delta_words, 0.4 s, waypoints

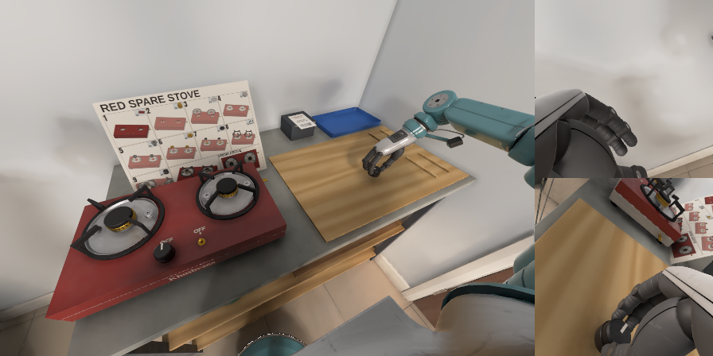R 365 406 437, 1 100 0, -99 1 -12, 24, tips 15 29 124, 23 68 125, 5 67 125. L -652 270 122, 0 100 0, 65 0 -76, 22, tips 15 -28 124, 23 -65 125, 7 -65 125. Base. Head -23 46. Camera 1277, 0 72 70, 100 0 0

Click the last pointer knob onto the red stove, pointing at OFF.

R left 78 up 37 near 25 cw 9 close 15t503535485i498481493m500480492 L right 0 open 1t500500500i500500500m500500500 B500500500 E501500
